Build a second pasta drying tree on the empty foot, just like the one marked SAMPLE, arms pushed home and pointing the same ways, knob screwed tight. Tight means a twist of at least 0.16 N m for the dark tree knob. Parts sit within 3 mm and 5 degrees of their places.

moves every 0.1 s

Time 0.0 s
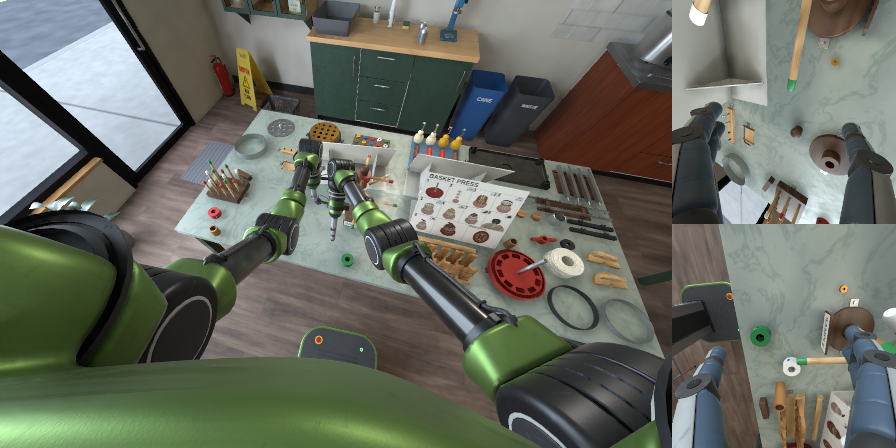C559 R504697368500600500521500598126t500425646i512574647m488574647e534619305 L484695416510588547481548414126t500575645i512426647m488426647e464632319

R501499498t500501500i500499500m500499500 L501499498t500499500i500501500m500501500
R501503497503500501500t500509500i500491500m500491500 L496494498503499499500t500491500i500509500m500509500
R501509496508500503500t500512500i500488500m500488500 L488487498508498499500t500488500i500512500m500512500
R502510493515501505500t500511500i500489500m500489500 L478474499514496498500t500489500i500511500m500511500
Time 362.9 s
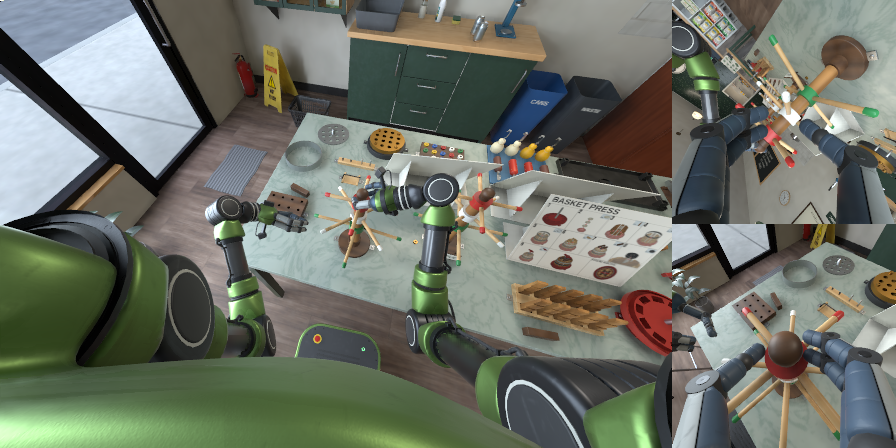C559 R524638356456565562581500558041t500470645i512529646m488529646e559653262 L475661346593535491484563576034t500526645i512475647m488475647e450657259

hold
Rt500504500i500495500m500496500
hold
Rt500504500i500495500m500496500
Rt500504500i500496500m500496500
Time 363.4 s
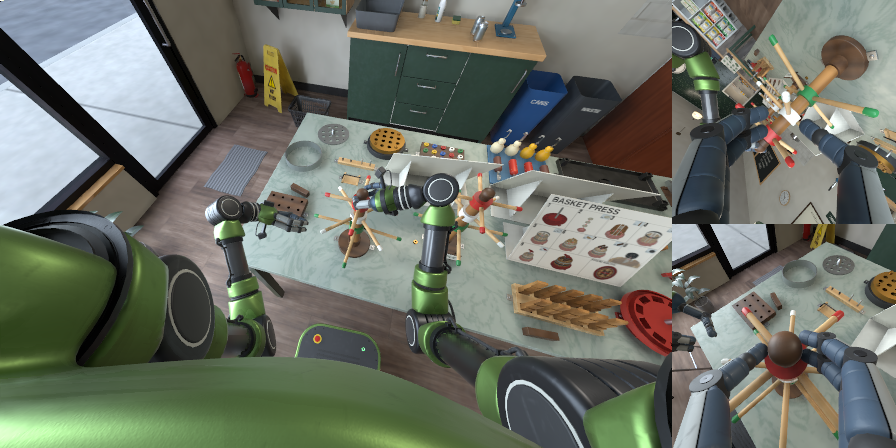C559 R524638356456565562581500558033t500475645i512524647m488524646e559653262 L475661346593535491484563576034t500526645i512475647m488475647e450657259

Rt500505499i500496499m500496499
Rt500516495i500487496m500489497
Rt500525489i500479492m500481493
Rt500525489i500479492
R500499499500504500500i500478493m500481494
R498499498499517500500t500523491
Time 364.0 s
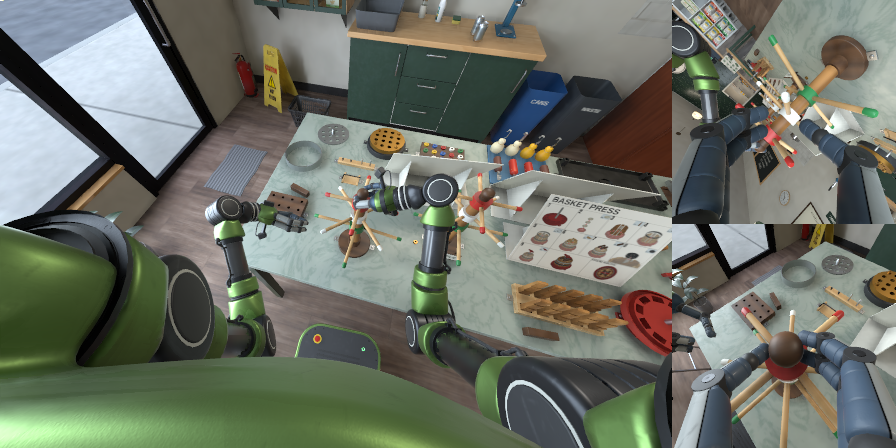C559 R524638356458565563583500556028t500478644i512523646m488522646e559653262 L475661346593535491484563576034t500526645i512475647m488475647e450657259

R497499497499532500500t500522491i500479493m500482494
R495499496500545500500m500483494
R495500496500552500500t500521492i500480494
R495500498501555501500t500520493i500481494m500484495
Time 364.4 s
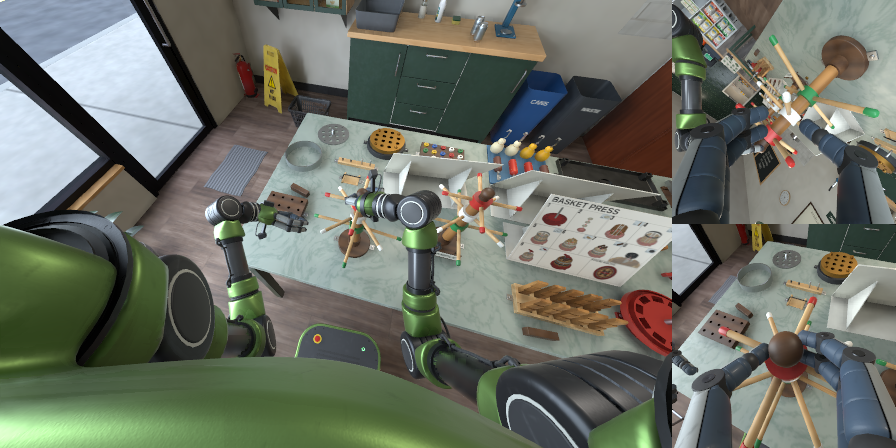C559 R523638357494566575600499509028t500478644i512523646m488522646e556655252 L475661346593535491484563576034t500526645i512475647m488475647e450657259

R495500499501556501500
R495500501501557501500t500519493m500485495
R494500502501558500500i500482494
R494499502501558500500
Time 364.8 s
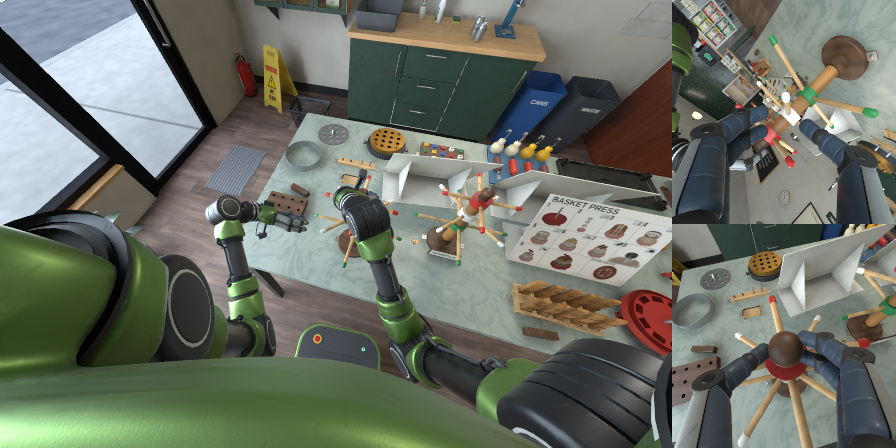C559 R523638357541566563584499446028t500478644i512523646m488522646e549655252 L475661346593535491484563576034t500526645i512475647m488475647e450657260

R495499502502557500500
R496499502502554500500t500518493m500486495
R497499503501551500500
R498499502501537500500i500483494
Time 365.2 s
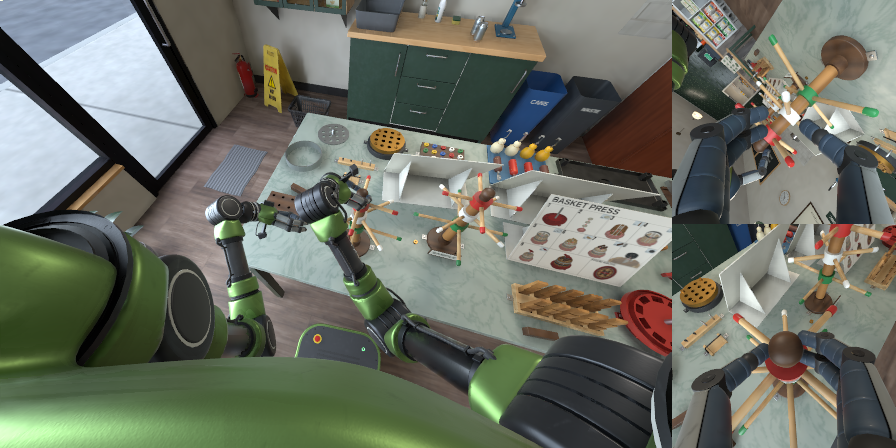C559 R522638358570566528538499408028t500478644i512523646m488522646e536649265 L475661346593535491484563576034t500526645i512475647m488475647e450657259

R499498500501521500500m500486496
hold
hold
hold
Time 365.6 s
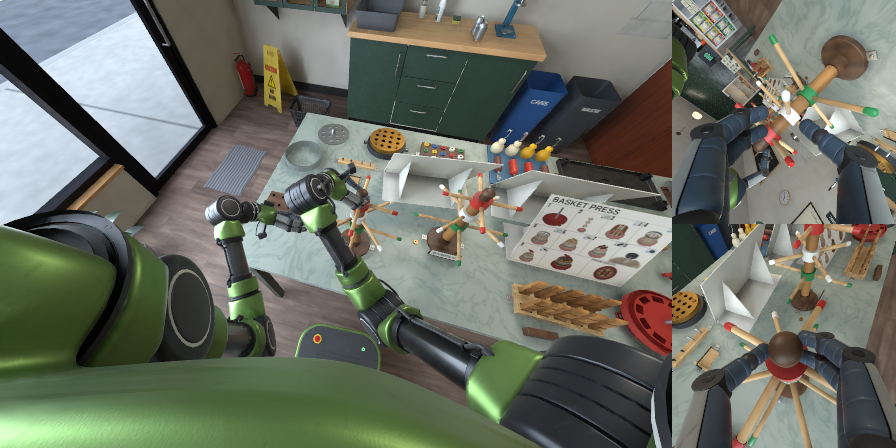C559 R522638357573565520527499404028t500478644i512523646m488522646e531646270 L475661346593535491484563576034t500526645i512475647m488475647e450657259

hold
hold
hold
R500498499
hold
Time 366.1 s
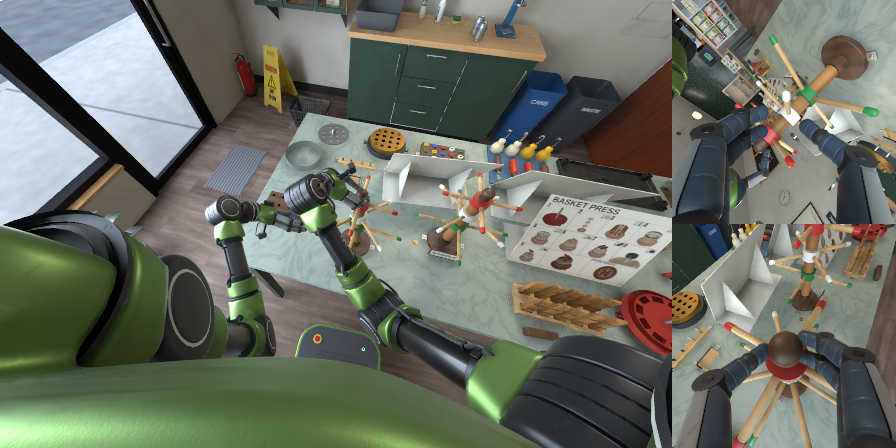C559 R522638357573565520527499404028t500478644i512523646m488522646e531646270 L475661346593535491484563576034t500526645i512475647m488475647e450657259

hold
Rt500511497i500489497m500491498
Rt500502500i500498500m500498500
R501498498t500499500i500501500m500501500
Rt500498500i500502500m500502500
Rt500497499i500503499m500503499
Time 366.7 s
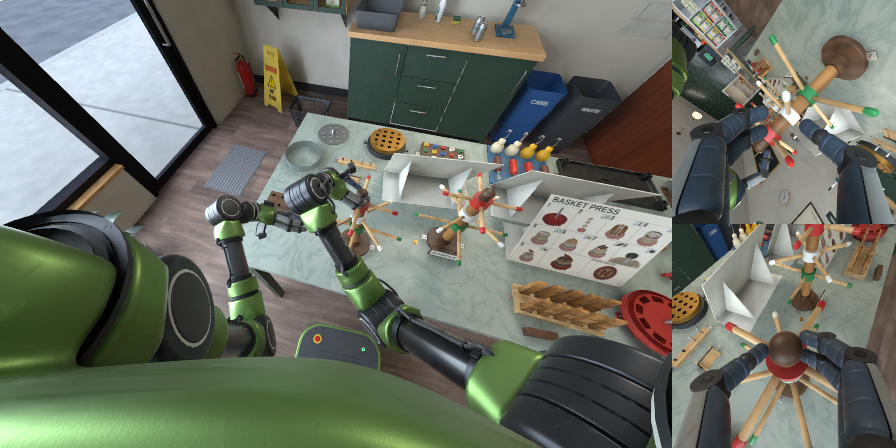C559 R522638357573565520527500404033t500475645i512525647m488524646e531646270 L475661346593535491484563576034t500526645i512475647m488475647e450657259

Ri500503500m500503500
Rt500498500
Rt500498500i500502500m500502500
R501499498500496500500t500498501m500502500
R501499497500483500500t500498501i500501500
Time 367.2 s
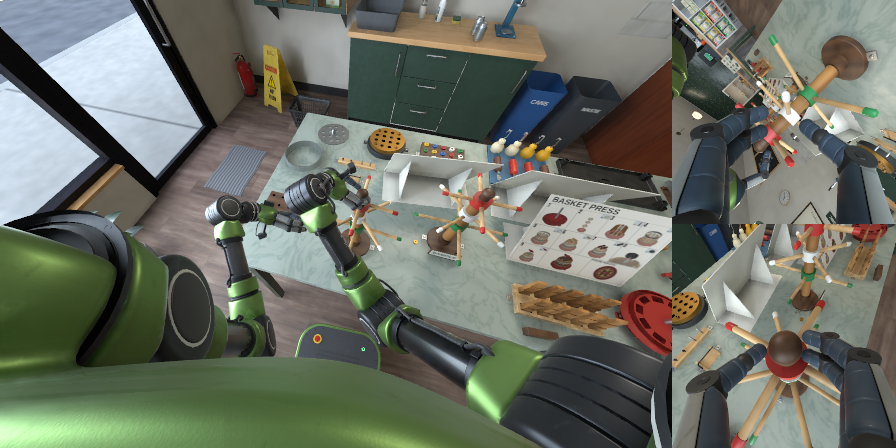C559 R522638357573565521528500404039t500472645i512528646m488527646e531646270 L475661346593535491484563576034t500526645i512475647m488475647e450657259

R502500495500469501500
R504500494500457501500m500501500
R506500493500450501500t500499500
R506499494500445500500
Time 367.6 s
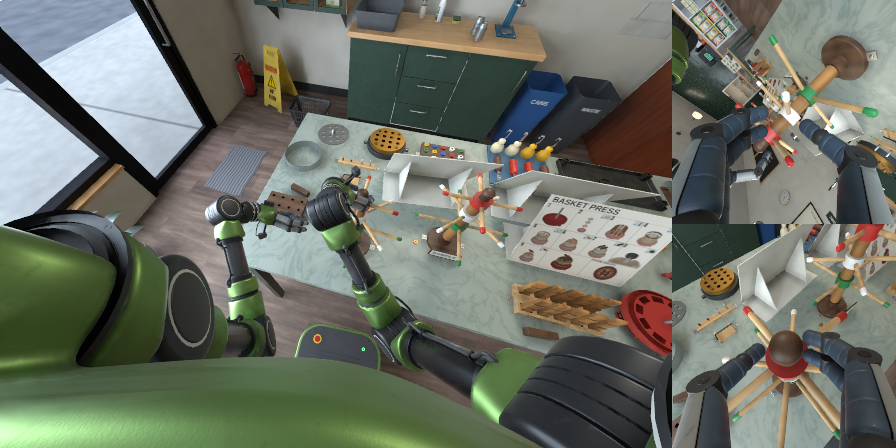C559 R522638357557566549565499424041t500470645i512529647m488528646e542652259 L475661346593535491484563576034t500526645i512475647m488475647e450657259

R506499495501442500500
R506499496501441501500
R506499497501442501500
R506498498501443501500
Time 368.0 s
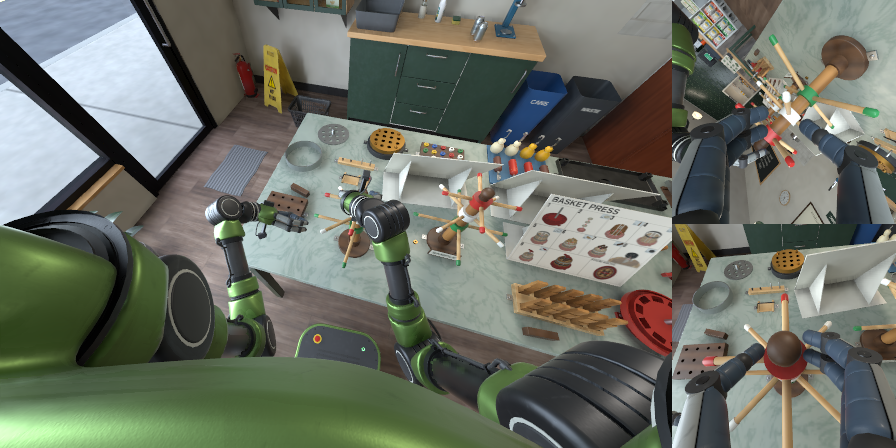C559 R523638357515566574598499481042t500470645i512529647m488529646e553656249 L475661346593535491484563576034t500526645i512475647m488475647e450657259

R505498499500444501500
R505498500500447501500
R506498500500451501500
R505498500500463501500
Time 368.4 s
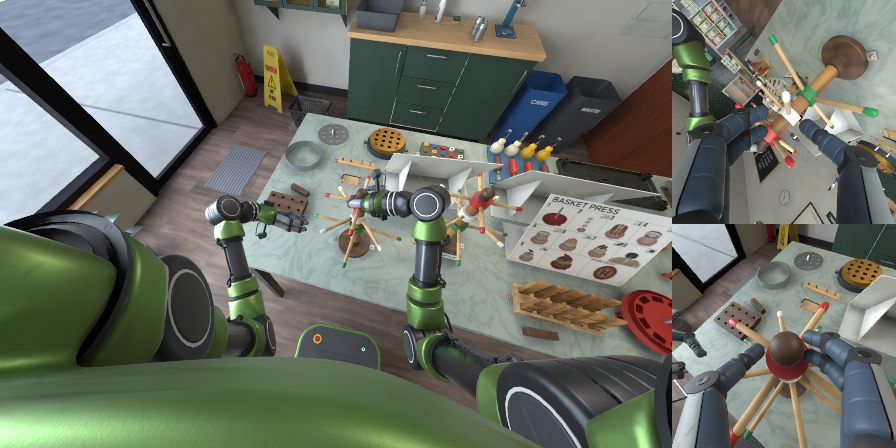C559 R523638356469565569591500542042t500470645i512529647m488529646e558654257 L475661346593535491484563576034t500526645i512475647m488475647e450657259

R504499500
hold
hold
R500499498500499499500
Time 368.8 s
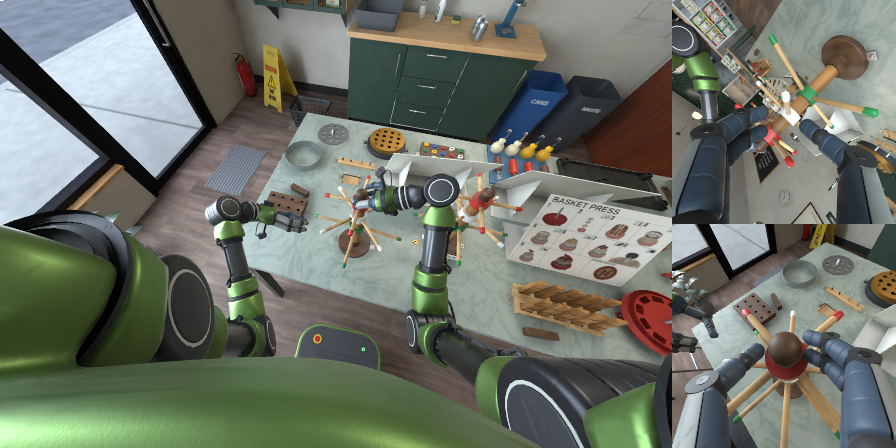C559 R524638356456565562582500558042t500470645i512529647m488529646e559653262 L475661346593535491484563576034t500526645i512475647m488475647e450657259

hold
hold
R501500500t500505500i500495500m500496500
hold
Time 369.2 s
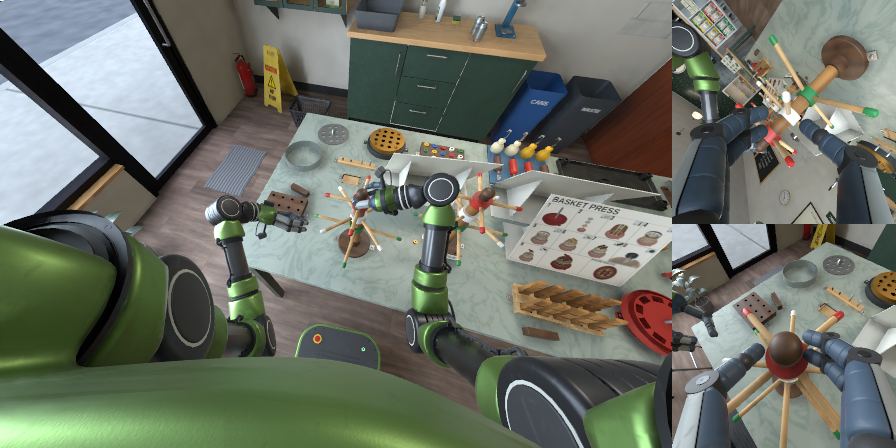C559 R524638356456565562581500558040t500471645i512528647m488528646e559653263 L475661346593535491484563576034t500526645i512475647m488475647e450657259

Rt500505500i500495500m500496500
Rt500504500i500496500m500496500
Rt500505499i500496499
Rt500515495i500488496m500490497
Rt500523490i500481493m500483494
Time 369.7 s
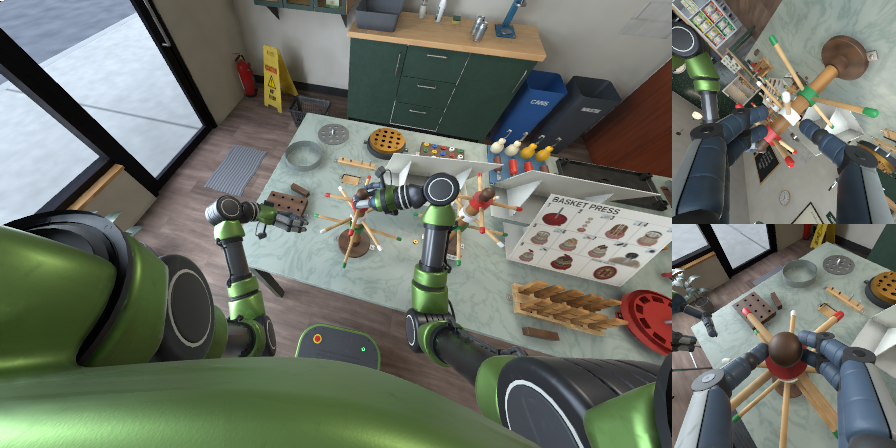C559 R524638356456565562581500558029t500477645i512523646m488523646e559653263 L475661346593535491484563576034t500526645i512475647m488475647e450657259

hold
R500499498500504500500i500481494m500483495
R498500498500517500500t500521492
R497501498500532500500
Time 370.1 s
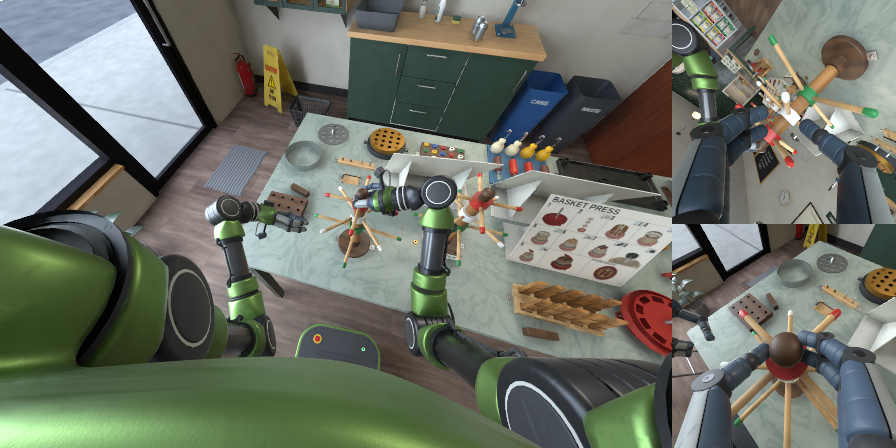C559 R523638356462566566587500550028t500478644i512523646m488523646e559653261 L475661346593535491484563576034t500526645i512475647m488475647e450657259

R495501497500545500500t500522491i500479493m500481494
R495501497500552500500
R495501498500555500500
R495501499501556500500
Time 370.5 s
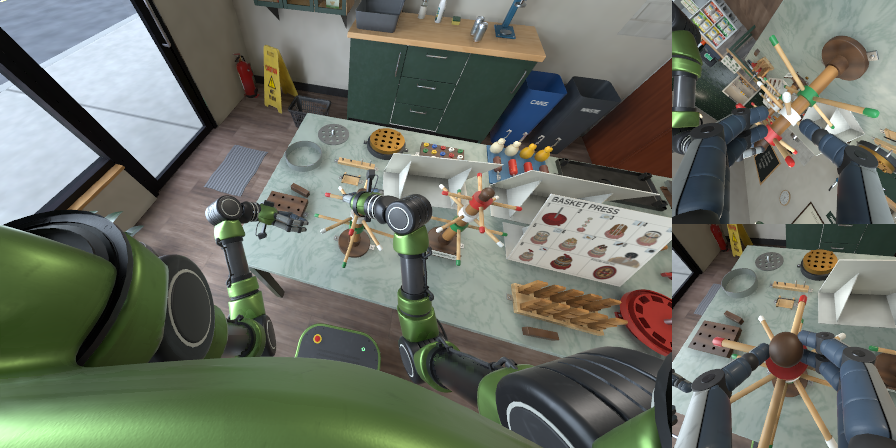C559 R523638357506566575600499493028t500478644i512523646m488523646e555656251 L475661346593535491484563576034t500526645i512475647m488475647e450657260

R495501501501557500500t500521492i500480493m500482494
R495501501501558500500
R495500502501558501500
R495500502501557500500
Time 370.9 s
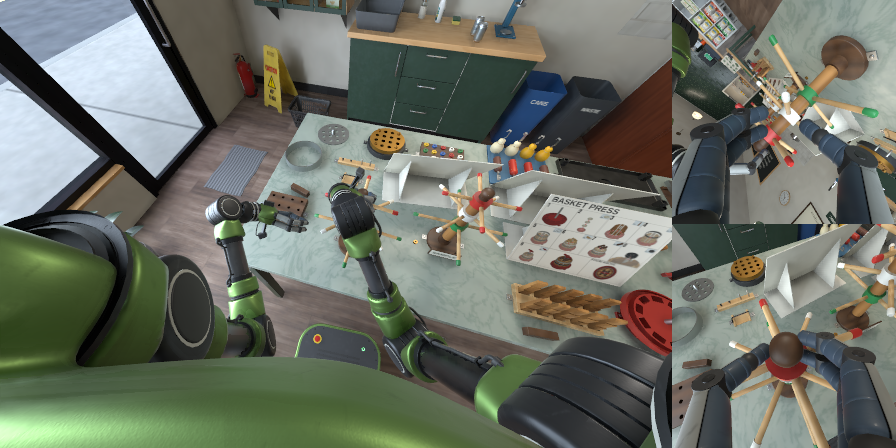C559 R523638357550566555575499433028t500478644i512523646m488523646e546654255 L475661346593535491484563576034t500526645i512475647m488475647e450657259

R496500503501554500500
R497500503501551500500
R498500501502537500500
R499500500501521500500
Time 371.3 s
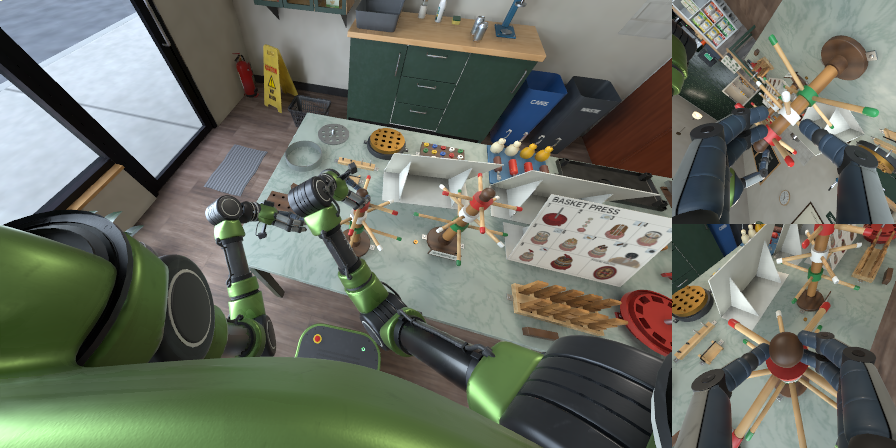C559 R522638358572566523531500405028t500478644i512523646m488523646e533647268 L475661346593535491484563576034t500526645i512475647m488475647e450657259

hold
hold
hold
hold
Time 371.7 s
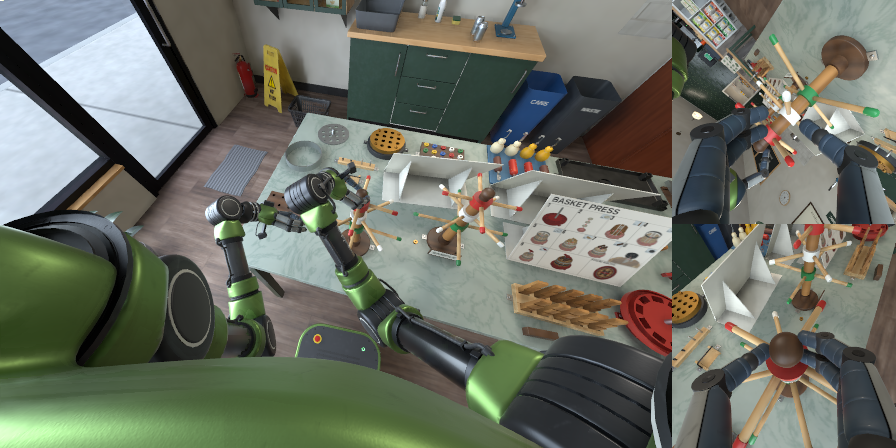C559 R522638358573566520527500404028t500478644i512523646m488523646e531646270 L475661346593535491484563576034t500526645i512475647m488475647e450657259

hold
Rt500512496i500488497m500489497
Rt500502500i500498500m500498500
Rt500499500i500501500m500501500
Rt500498500i500502500m500502500
Rt500497500i500503500m500503500
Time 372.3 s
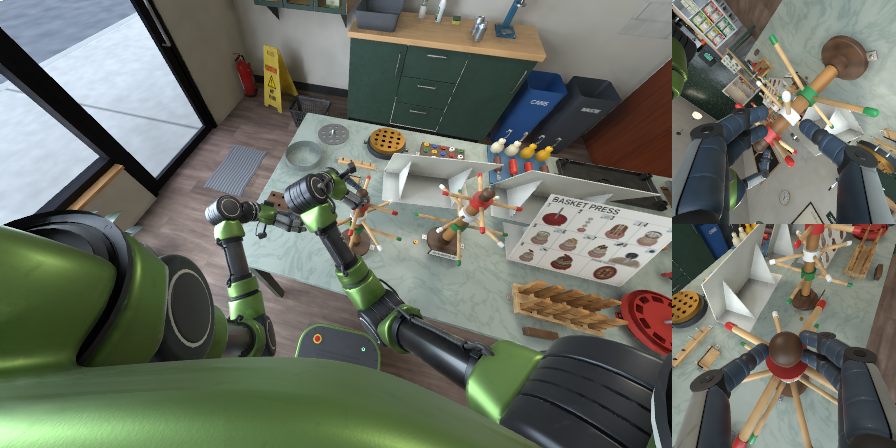C559 R522638358573566520527500404033t500475645i512525647m488524646e531646270 L475661346593535491484563576034t500526645i512475647m488475647e450657259

Ri500503500m500503500
hold
hold
R501499498501496500500t500498500i500501500m500501500
R501499496500483500500m500501500
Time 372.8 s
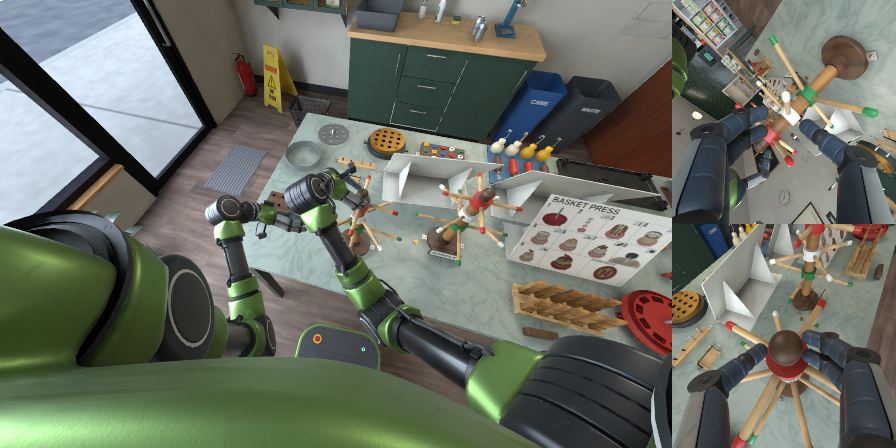C559 R522638358572566521528500404038t500473645i512528647m488527646e531646270 L475661346593535491484563576034t500526645i512475647m488475647e450657259

R502499495500469500500t500498501i500501500m500501500
R504500494500457500500t500498501m500501500
R506499494500449500500
R506499494500445500500
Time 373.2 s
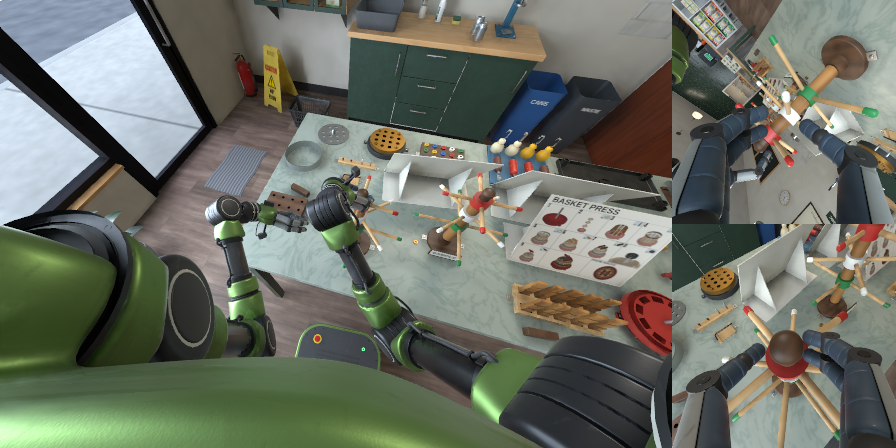C559 R522638357557566549565499424041t500470646i512529647m488528646e542652259 L475661346593535491484563576034t500526645i512475647m488475647e450657259

R506499494501442501500
R506499496501442501500
R506499497501442501500
R506498498500443501500
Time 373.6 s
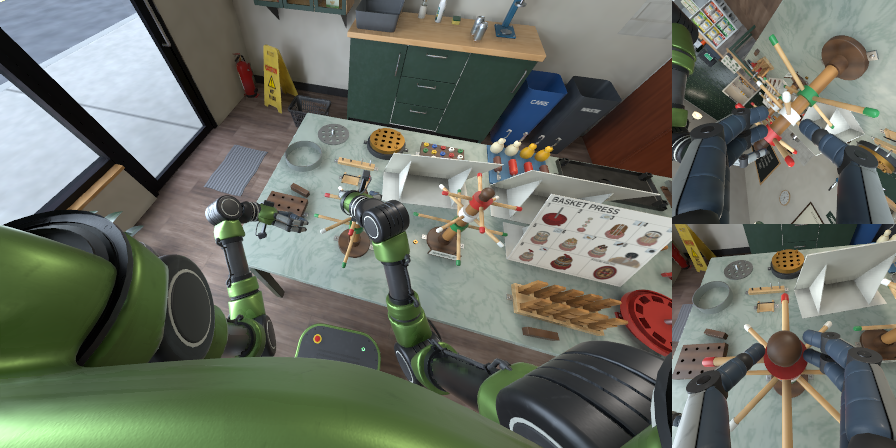C559 R523638357515566574598499481042t500470646i512529647m488528646e553656249 L475661346593535491484563576034t500526645i512475647m488475647e450657259

R506498499500444501500
R506498500500447501500
R506498501500452501500
R505498500500464501500
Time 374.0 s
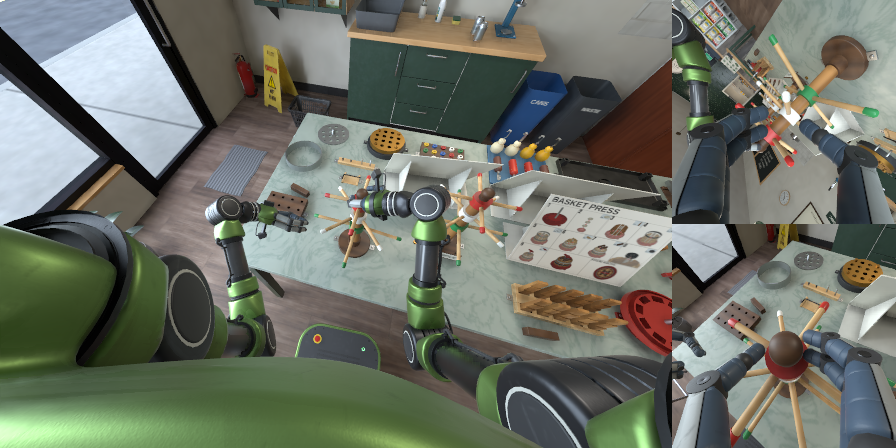C559 R523638356469565569591500542042t500470646i512529647m488529646e558654257 L475661346593535491484563576034t500526645i512475647m488475647e450657259

R504499500500479500500
hold
hold
hold
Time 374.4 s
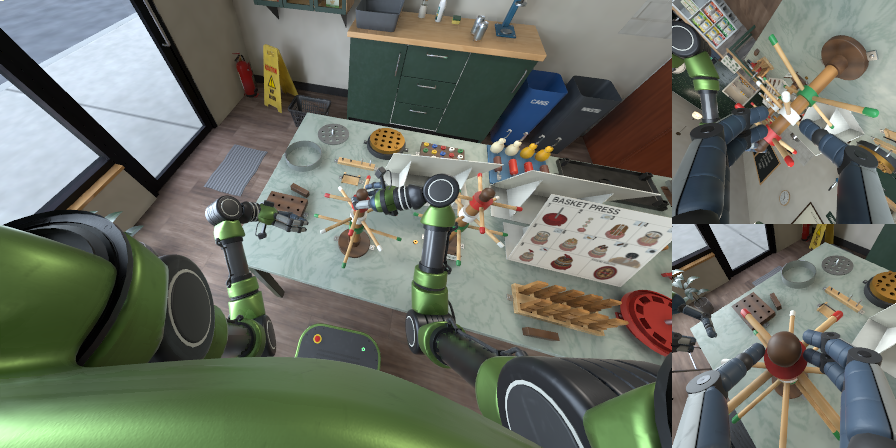C559 R524638356456565562582500558042t500470646i512529647m488528646e559653262 L475661346593535491484563576034t500526645i512475647m488475647e450657259

hold
hold
hold
R500501499
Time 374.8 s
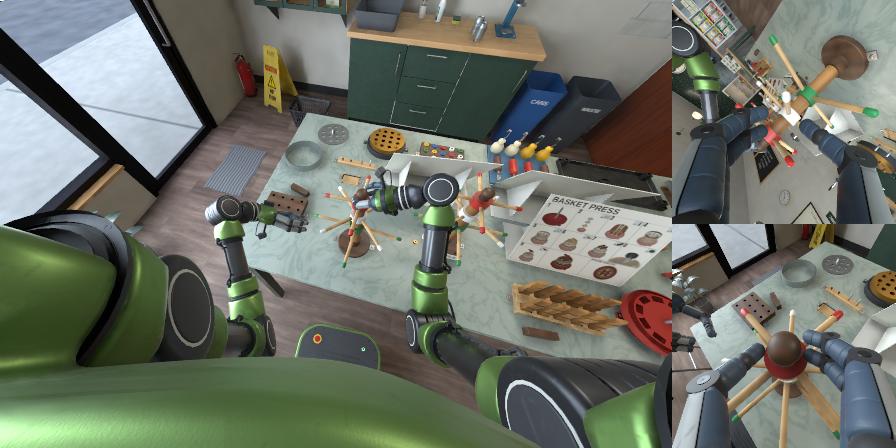C559 R524638356457565562582500558042t500470646i512529647m488528646e559653262 L475661346593535491484563576034t500526645i512475647m488475647e450657259

R500501499
hold
hold
Rt500501500i500499500
Rt500505500i500495500m500496500
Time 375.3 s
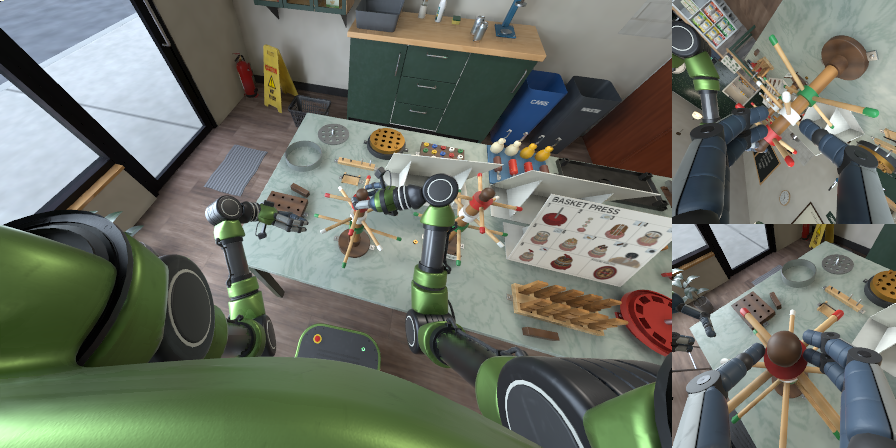C559 R524638356457565562582500558041t500471646i512528647m488528646e559653262 L475661346593535491484563576034t500526645i512475647m488475647e450657259

hold
Rt500505500i500495500m500496500
Rt500504500i500496500m500496500
Rt500509497i500493498m500495499
Rt500519493i500485495m500487496
